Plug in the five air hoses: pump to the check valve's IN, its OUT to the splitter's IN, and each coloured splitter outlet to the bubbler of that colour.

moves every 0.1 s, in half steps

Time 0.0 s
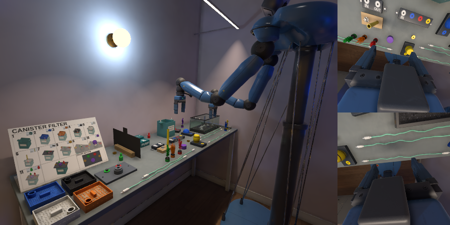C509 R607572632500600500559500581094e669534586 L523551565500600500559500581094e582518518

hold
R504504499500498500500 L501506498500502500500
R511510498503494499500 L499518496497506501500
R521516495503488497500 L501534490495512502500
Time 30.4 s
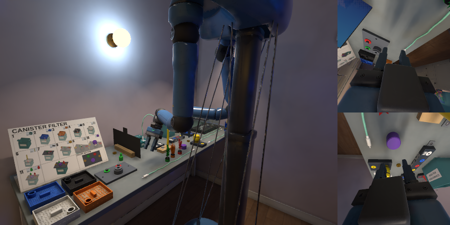C509 R538595553514590542407497536046e603535505 L472595478469587462589512456036e516537427

R569522454529494489500 L506524411469520508500
R559526459529496489500 L503528414469520508500
R544532465532496488500 L498532415469518510500
R529534472533498486500 L496534420469516510500
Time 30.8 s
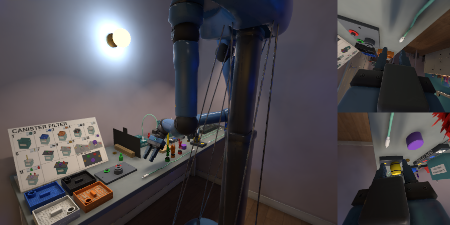C509 R550601545519575563405497532046e615532513 L472601459456573448581506441036e519537416

R511532481526500486500 L495532437474512508500
R500532487521502488500 L494530451478508507500
R494528494513502492500 L495526466485504505500
R492522497508500494500 L497522480490502503500
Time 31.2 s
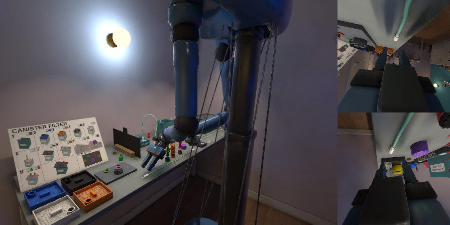C509 R550608543525563574405500532046e606535517 L471608449450563440577501436036e519536414

R496516499 L499516491
R500510500 L501508498
R500504500500502500500 L502504501500500500500
R500502500
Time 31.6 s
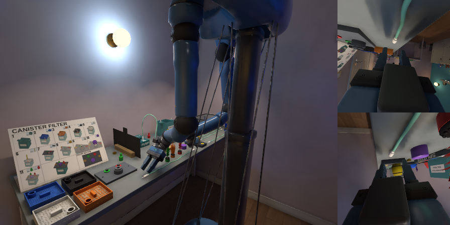C509 R549610543526562574405500533046e603535517 L471610448450562440577500436036e518536415

R500500500500500500500 L500500500
hold
hold
hold
R500508500 L501506503500502500500
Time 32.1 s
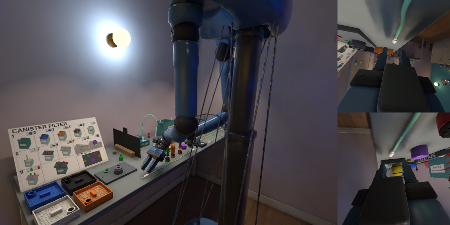C509 R549610543525562574405500532046e603535517 L471610448450562440577500436036e518536415

R499516502 L501516504
R499522502 L500522506
R497524501 L501524504
R497522501 L499522502
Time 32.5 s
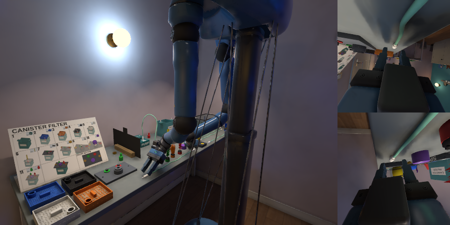C509 R549614543526562574405500533046e600536516 L471614449449562440576500435036e518537418

R500520500 L499520502
R501514498 L500514500500502500500
R500508500500500500500 L501508498
R500504500
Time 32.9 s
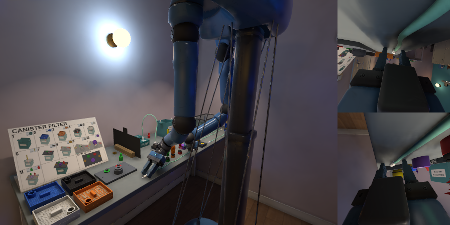C509 R549617543526562575405500533046e598536515 L471617449448561440576500435036e517537420

L500502500
R500504500498500499460 L500502500500500500464
R500504500498500499460
R500504500498500499460
hold
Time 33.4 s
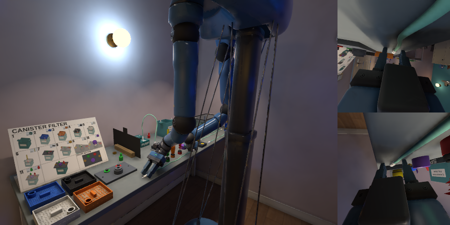C509 R549617543526561575405500533039e598536515 L471617449448561440576500435035e517537420

R502504501498500499460
hold
hold
hold
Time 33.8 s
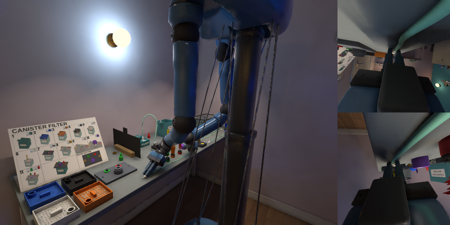C509 R549617543526561575405500533010e598536515 L471617449448561440576500435010e517537420

hold
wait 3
R504498499495500502500 L500490500503498497500
R507490498492498504500 L502476501508498494500
R512484496487496508500 L509462503513498492500
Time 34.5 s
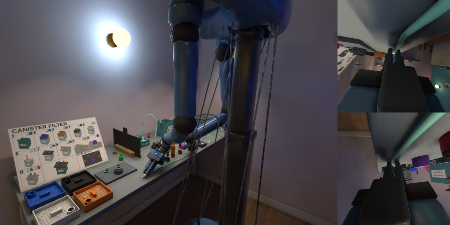C509 R549616543524564573405500532010e601536516 L472615450450564442576500435010e518537417

R518484491481494510500 L518454510520498490500
R520486490476492515500 L524448521526496486500
R520488492471492515500 L530446534528496482500
R513488498467492514500 L533450546528496480500
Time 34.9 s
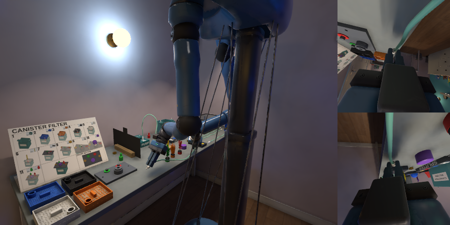C509 R554613541514579560404496528010e616531517 L477604454459579454578504438010e521535407

R507486505467494514500 L531454556529496478500
R501486509467498514500 L530460566529496478500
R495486513468500512500 L528464571529496478500
R489482519469502510500 L528466578530496477500
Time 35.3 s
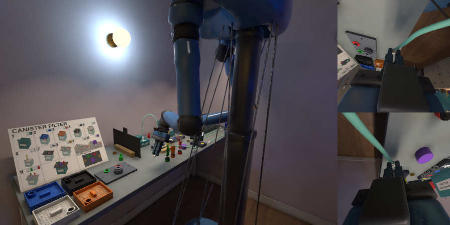C509 R554610543504592539404493527010e624528502 L484594468474593472580505441010e521535408

R484480526469504510500 L526468583530494477500
R478480532467506510500 L523474591528494476500
R475482536467506510500 L521478597528494476500
R469480540467508510500 L518480600529492478500
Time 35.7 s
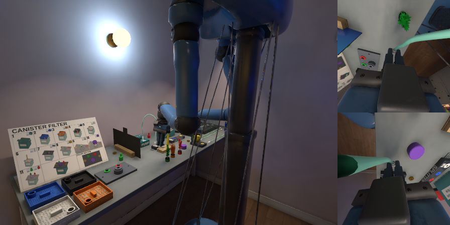C509 R549606549497599515406492533010e610531489 L489588488493599493584502445010e519537417

R464478542468510508500 L515484601529490478500
R460478547468512508500 L514488605527490478500
R457478549469514510500 L511492606529488478500
R452478551469516510500 L507498606528486480500
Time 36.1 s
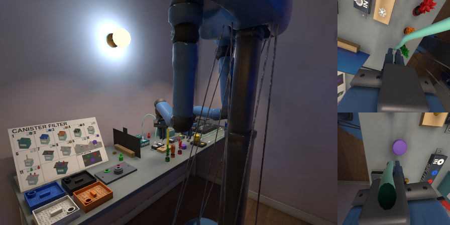C509 R541601559490599490410495543010e593536500 L492585511509599514588499452010e515537429

R447480553469516510500 L503502605528484482500
R442480556470518513500 L497506603529482485500
R440482555472518513500 L494512602528480487500
R440484555474518514500 L491520597527476488500
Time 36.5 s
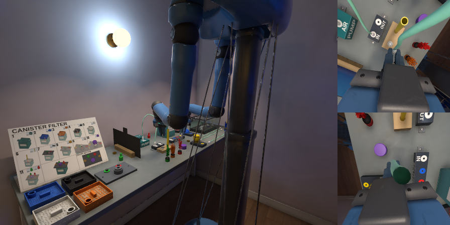C509 R528597571478593470416498555010e580537519 L492587534517592536593497464010e511537439

R438488555476520515500 L487526591526474492500
R438496550478520515500 L482534581525472496500
R439504546480518514500 L479540571523472500500
R448512539485514512500 L479542554518474502500
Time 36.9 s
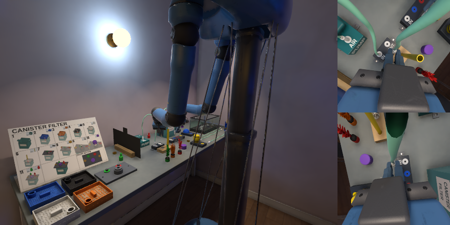C509 R514596583464583458425501566010e571533537 L488594553512583555599497483010e509536446

R460518528490510511500 L483542536514480503500
R475522517495508509500 L488536521509486503500
R486524510 L493530508503490503500
R494518504499502502500 L496520501
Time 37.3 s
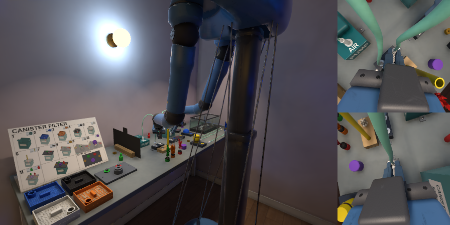C509 R508601587456578456429500571010e567529545 L485602559503579562600500495010e508535450

R498508499 L499510497
R500502500 L501504498502500501500
hold
hold
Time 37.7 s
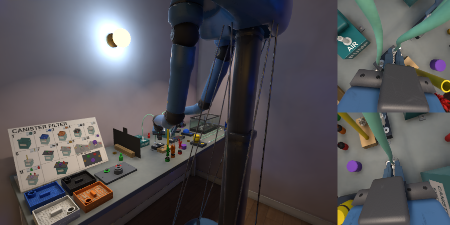C509 R508602587456578456429500571010e567529546 L485603559503578562600500496010e508535450

R501500498
hold
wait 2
R500508500 L500508500
R502516501 L500516500
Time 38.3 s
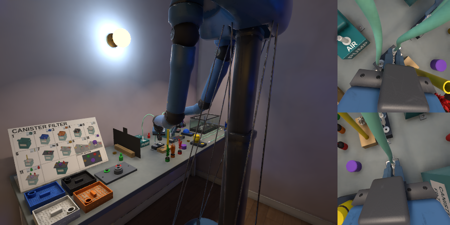C509 R508603587456578456429500571010e567529546 L485604559503578562600500495010e508535450

R502518501 L497518501
R501518498 L497518501
R501514498 L500514500
R500510500 L501512498
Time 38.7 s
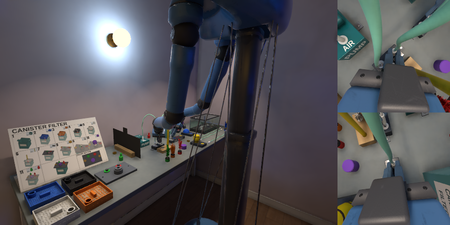C509 R508607587456578456429500571010e566528548 L485608559503578562600500495010e507534451

R500510500503500499500 L501510498498500499500
R500512500 L501510498
R501516498503500497500 L501518498496500501500
R500520500 L501522496
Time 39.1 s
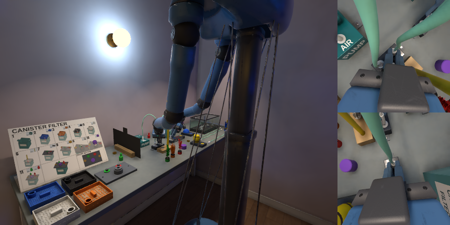C509 R508609587456579457429499571010e566528549 L485610559502579562600500495010e507534453

R500520500501500496500 L501520496
hold
hold
R501522498 L501524496492500499500
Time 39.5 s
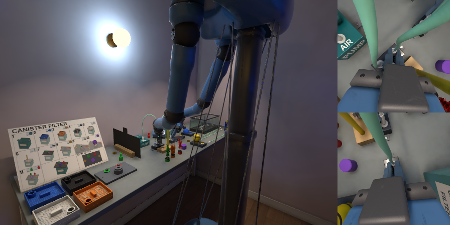C509 R508609587456579457429499571010e565527550 L485610559502578562600501496010e507534453

R501530498504500495500 L501530496490500499500
R501534498505500493500 L502534494490500499500
R501536498 L502540494490500499500
R501536498503500492500 L502544494
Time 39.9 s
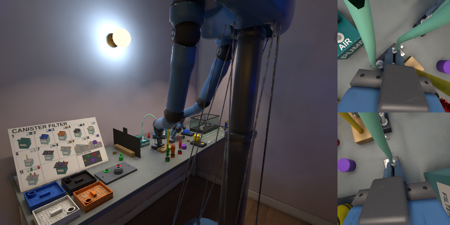C509 R508610587456579458429499571010e564526551 L485611559502579562600501496010e506533454

R501538498 L504540495488502498500
R501538498
hold
hold
hold
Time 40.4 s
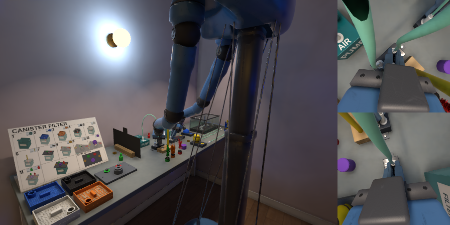C509 R508611587457580458429499571010e564526551 L485611559502579561600501496010e506533455

R501524498501500496500 L502526494492500499500
R501516498499500497500 L501516496496500499500
R501508498498500499500 L501508498499502497500
R500502500499500502514 L500502500499502497514
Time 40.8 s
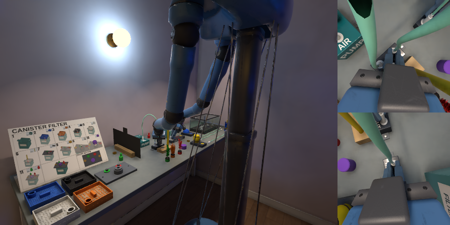C509 R508611587457579456429500570010e565527550 L485611559503578562600500496011e507534453

R500500500 L500500500500500500500
R500500500500500500500
hold
hold
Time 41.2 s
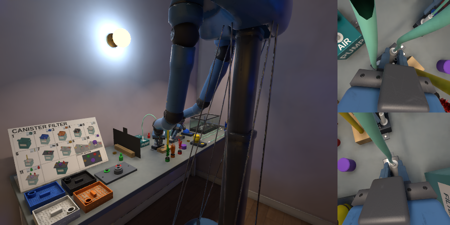C509 R508611587456578456429500570024e565527550 L485611559503578562600500496024e507534453

hold
hold
hold
R508494507 L501494490
R521486514501502498500 L504486478498502499500
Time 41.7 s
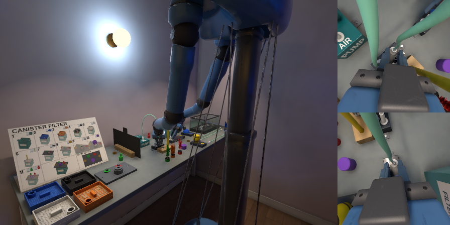C509 R509610588456578456429500570024e565527550 L485610558503579562600500495024e507534452

R537478515506502496500 L508480458492506497500
R549474511509502493500 L514474441489512496500
R555472500515502488500 L521466429482518496500
R558472487520502486500 L520460426476522496512
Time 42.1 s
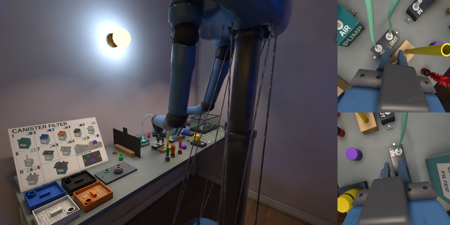C509 R520604590461585464430498572024e571531542 L488604544511585552599496485024e510536442

R555474475522500485500 L511452434473524499500
R550474467523500483500 L501446443473526503500
R544472460526498482500 L486436455474524508500
R542470453526494480500 L475424463474522512500
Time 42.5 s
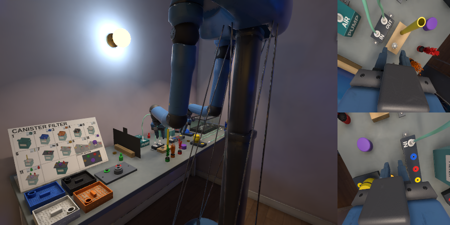C509 R531597582473595481429494571024e579537523 L487590532515593532595496469036e510537440

R540466448526492480500 L466416471476518519500
R538462441526492482500 L466416475476512525500
R539460433526494482500 L485432476477506528500
R536462428524496479500 L512454472477502528500
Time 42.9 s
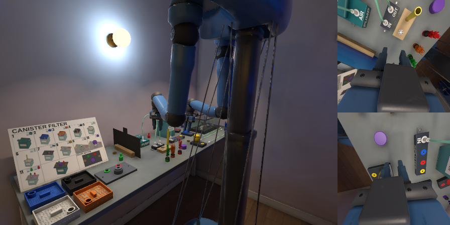C509 R539589569489599500425491566024e588537504 L482574526499599515592507461036e509536444

R530474434519498481500 L535480468480502521500
R522484449514502486500 L547502468483500513500
R516492467510502491500 L543514475487500508500
R509498480504502495500 L531514484492502504500
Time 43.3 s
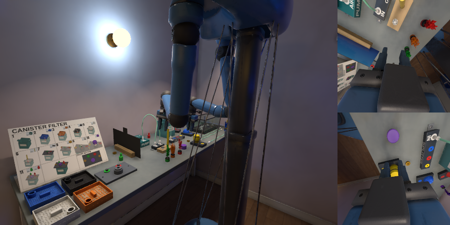C509 R544585559498599510425492565024e599535495 L492575520489599504591511460036e512536442

R504500489501502496500 L518510491496500501500
R502500494 L510506495
L505504498
R501500498 L503502499500502500500
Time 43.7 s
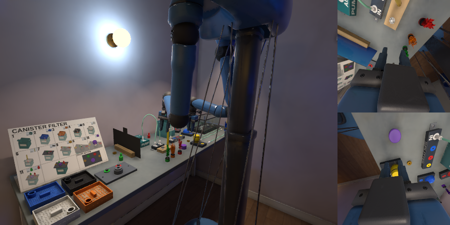C509 R545585558500599511425493566024e601534495 L494576519489599502591511460036e513537441

hold
hold
hold
B500497500
B500493500
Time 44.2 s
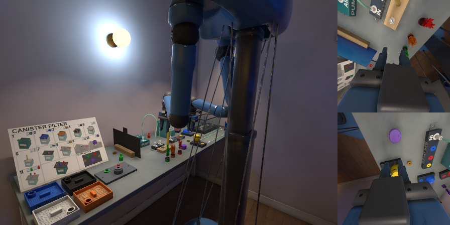C509 R545585558500599511425493566024e601534495 L494576519489599502591511459036e513537441

B501487500
B501482500
B502476500
B502471500
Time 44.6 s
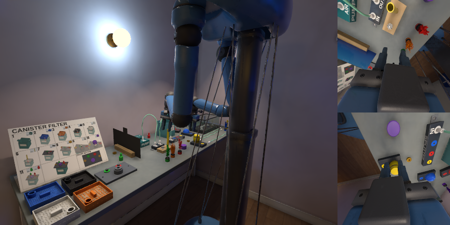C509 R549585564500599511425493566024e605534501 L498576525489599503591511459036e518537447

B502467499
B502463499
B502460500
B502456500
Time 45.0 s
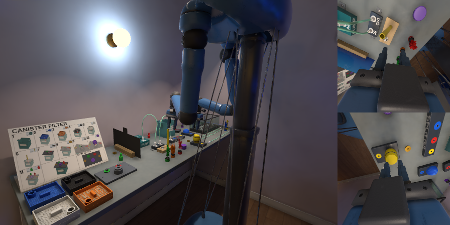C509 R559585577500599511425493566024e615534514 L508576538489599502591511459036e527537461

B503452500
B503449500
B503447499
B503445499
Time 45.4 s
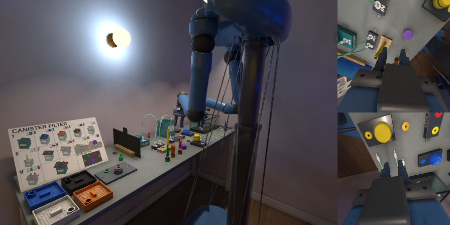C509 R573585595500599511425493566024e629534532 L521576556489599502590511459036e540537478

B504443500
B504442500
B504441499
B503440499
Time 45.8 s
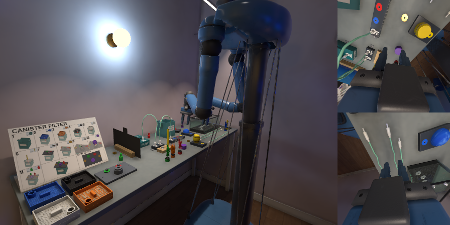C509 R588585616500599511425493566024e644534553 L537576577489599502590511459036e556537499

B503441500
B503442500
B504443499
B503444499
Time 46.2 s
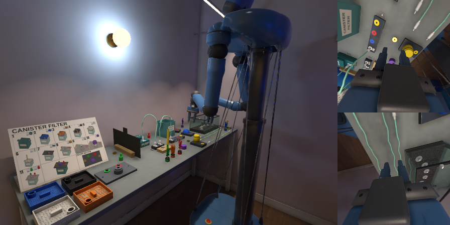C509 R604585637499599511426493566024e660534573 L553576598489599502590511458036e571537520

B503447500
B503450500
B503453499
B503456499
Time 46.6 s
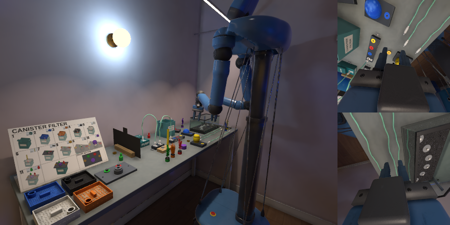C509 R618585655499599511426493566024e673534591 L566576617489599502590511458036e585537539

B503459500
B502463500
B501468500
B501473500
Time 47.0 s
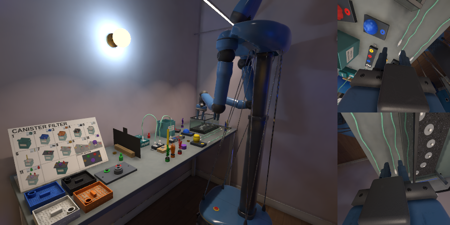C509 R628585668499599510426493567024e683534605 L577576630489599502590511458036e595537552

B502477500
B501482500
B501488500
B500493500
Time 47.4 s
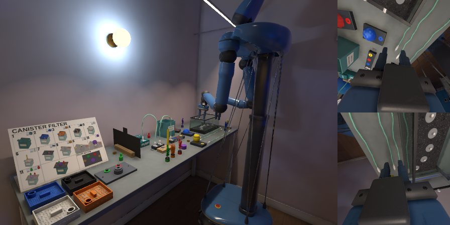C509 R633585675499599510426493566024e688534611 L582576637489599502590511458036e600537558

hold
hold
R504496501503502497500 L498504489497500503500
R513496507508502494500 L497512480492500506500
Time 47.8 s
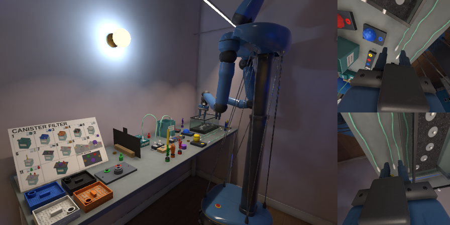C509 R633585675501599511426493567024e689534612 L581576636488599501590511458036e600537559

R520502516512502489500 L494524468485502507500
R529510521517502487500 L489536458481504510500
R533522527523500483500 L482550449476506515500
R532534528526498480500 L478560443472508518500
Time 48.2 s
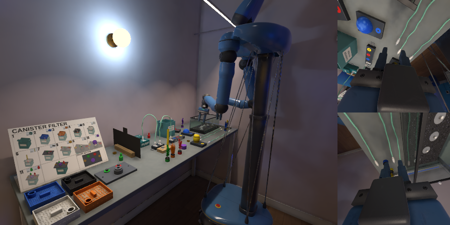C509 R639588680510596524426491566024e691534611 L579584627480597488588512454036e601537556

R530546530528494480500 L476564443472510518500
R527554531528492480500 L474564446472512518500
R523558530528492482500 L475560451472512518500
R522558529528492482500 L480554455473512516500
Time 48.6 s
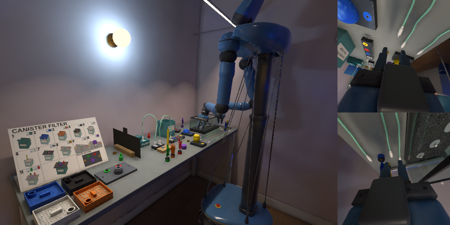C509 R645599687522587544421489561024e694533612 L573598615465589470582513444036e601537554

R520550526524494479500 L484544460471510515500
R519540524523498478500 L492534463469508515500
R517524523521504478500 L499522466470506513500
R517510519517508476500 L505514468470504513500
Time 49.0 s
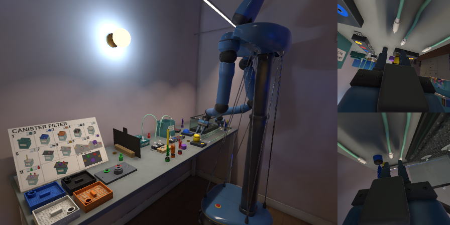C509 R649608692535573559419492558024e690535617 L571606607454576454577508436036e602537558

R514500514512508479500 L509506474473502510500
R511498510508510484500 L512502479476498507500
R510500508507508487500 L509506486483498505500
R507502505503506492500 L508510490490498503500
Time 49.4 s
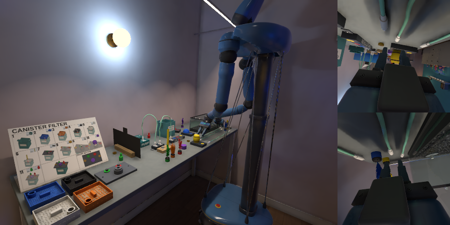C509 R652608695548563561422498563024e685536621 L573608602449563441576501435036e602536565

R504506501499504496500 L506510494496498501500
R500506500501502498500 L503508497
L500504500500500500500
hold
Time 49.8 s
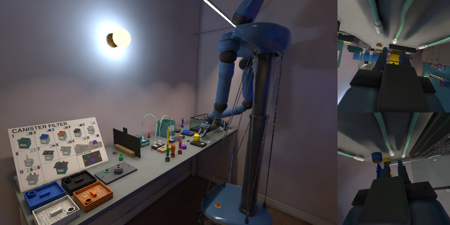C509 R653609695551561561423500564024e683536622 L574610601449562440577500436036e603535566

hold
hold
hold
R501508498 L500506500
R501516498 L499514502
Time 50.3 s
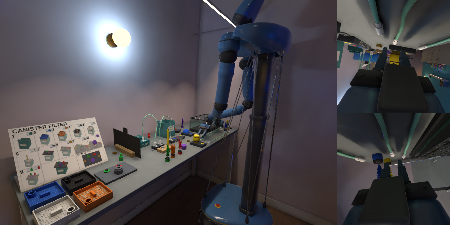C509 R653611695551561561423500564024e683537622 L574611601449562440577500436036e603535567

R500522500 L499522502500502500500
R500526500 L498524499
R498524499 L500522500
R498520499 L500520500
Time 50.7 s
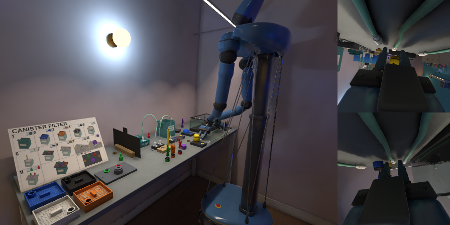C509 R652616695550561561423500564024e681537624 L574616602449562440576500435036e603534570

R500514500 L500514500
R500508500 L500508500
hold
L500502500
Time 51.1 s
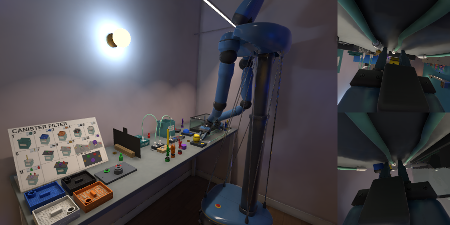C509 R652617695551561561423500564024e679537624 L574617602449562440576500435036e603534572

R500504500
R500504500497500501476 L500502500500500500464
hold
hold
hold
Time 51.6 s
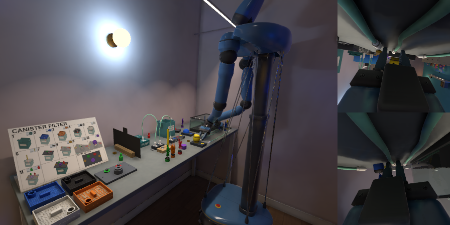C509 R652617695551561561423500564012e679537624 L574617601449561440576500435030e603534573

hold
hold
hold
hold
